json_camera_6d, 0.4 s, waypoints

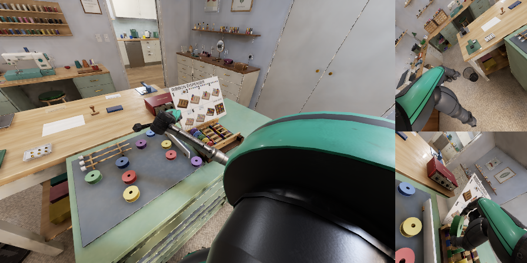R -114 -28 649, 16 46 87, -14 -87 48, 33, tips 16 13 124, 15 78 125, 6 45 62, -10 43 55, -22 42 51. L -568 182 -91, -5 77 63, 74 45 -50, 96, tips 15 12 123, 21 -106 124, 4 -106 125, -13 -107 122, -28 -104 102. Base. Head -48 37. Camera 563, 4 -77 -63
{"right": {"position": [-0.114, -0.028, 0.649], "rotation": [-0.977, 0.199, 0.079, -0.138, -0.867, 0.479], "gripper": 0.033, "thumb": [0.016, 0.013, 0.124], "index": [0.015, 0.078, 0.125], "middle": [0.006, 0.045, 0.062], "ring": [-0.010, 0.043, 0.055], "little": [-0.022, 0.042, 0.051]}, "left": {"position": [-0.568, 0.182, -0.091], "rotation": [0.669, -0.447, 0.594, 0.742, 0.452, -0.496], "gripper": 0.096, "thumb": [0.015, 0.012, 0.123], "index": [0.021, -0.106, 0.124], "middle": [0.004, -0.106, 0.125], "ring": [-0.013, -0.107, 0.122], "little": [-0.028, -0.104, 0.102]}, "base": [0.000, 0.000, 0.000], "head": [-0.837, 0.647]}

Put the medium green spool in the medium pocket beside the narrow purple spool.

{"right": {"position": [-0.035, -0.062, 0.711], "rotation": [-0.925, -0.342, 0.164, 0.377, -0.776, 0.505], "gripper": 0.019, "thumb": [0.016, 0.026, 0.123], "index": [0.016, 0.066, 0.124], "middle": [0.006, 0.045, 0.062], "ring": [-0.010, 0.043, 0.055], "little": [-0.022, 0.042, 0.051]}, "left": {"position": [-0.567, 0.181, -0.091], "rotation": [0.667, -0.447, 0.596, 0.743, 0.447, -0.498], "gripper": 0.096, "thumb": [0.015, 0.012, 0.123], "index": [0.021, -0.106, 0.124], "middle": [0.004, -0.106, 0.125], "ring": [-0.013, -0.107, 0.122], "little": [-0.028, -0.104, 0.102]}, "base": [0.000, 0.000, 0.000], "head": [-0.837, 0.647]}
